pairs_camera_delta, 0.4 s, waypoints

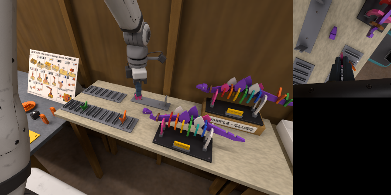R -33 -21 566, -2 79 61, 19 60 -78, 4. Base. Camera 471, 1 -79 -61

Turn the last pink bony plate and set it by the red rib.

position x=+95 y=+35 z=-85 rotation rx=-0.7 ry=+20.8 rz=+15.6 grip=-4 | base forward=+0 left=+0 turn_left=+0.0
